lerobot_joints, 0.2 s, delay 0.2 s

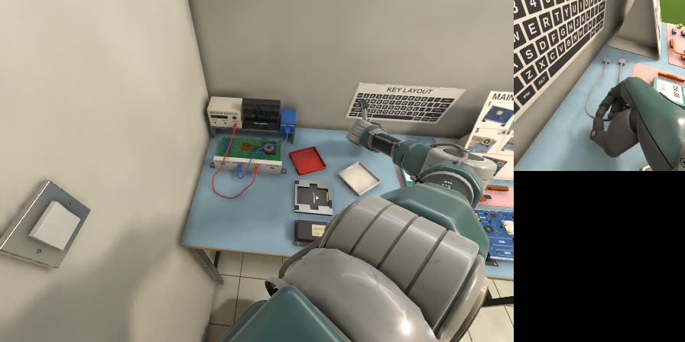R joints -18 65 -2 59 21 -56 145, 266 -792 41, 36 -37 -86, -69 -72 2, 0, tips 18 39 107, 19 51 109, 6 43 72, -10 40 64, -21 39 58. Torso joints 809. Base. Head -42 55. Camera 104 -56 720, 42 -38 -82, -67 -74 0
{"j1.pos": -18.2, "j2.pos": 64.6, "j3.pos": -1.6, "j4.pos": 59.3, "j5.pos": 21.0, "j6.pos": -55.6, "j7.pos": 145.4, "grip.pos": 0, "thumb_x.pos": 18.1, "thumb_y.pos": 38.5, "thumb_z.pos": 107.3, "index_x.pos": 19.0, "index_y.pos": 51.3, "index_z.pos": 108.9, "middle_x.pos": 6.3, "middle_y.pos": 43.3, "middle_z.pos": 71.9, "ring_x.pos": -9.7, "ring_y.pos": 40.3, "ring_z.pos": 63.9, "little_x.pos": -21.0, "little_y.pos": 39.1, "little_z.pos": 57.7, "t1.pos": 809.3, "forward.pos": 0.0, "left.pos": 0.0, "turn_left.pos": 0.0, "pan.pos": -42.3, "tilt.pos": 55.0}

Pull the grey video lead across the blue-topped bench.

{"j1.pos": -39.1, "j2.pos": 71.5, "j3.pos": 15.7, "j4.pos": 71.0, "j5.pos": 33.0, "j6.pos": -54.8, "j7.pos": 142.9, "grip.pos": 0, "thumb_x.pos": 18.0, "thumb_y.pos": 46.2, "thumb_z.pos": 102.8, "index_x.pos": 20.6, "index_y.pos": 43.8, "index_z.pos": 103.9, "middle_x.pos": 6.3, "middle_y.pos": 43.4, "middle_z.pos": 67.3, "ring_x.pos": -9.7, "ring_y.pos": 40.2, "ring_z.pos": 59.7, "little_x.pos": -20.5, "little_y.pos": 39.7, "little_z.pos": 54.9, "t1.pos": 809.2, "forward.pos": 0.1, "left.pos": 0.0, "turn_left.pos": 0.0, "pan.pos": -42.3, "tilt.pos": 55.0}
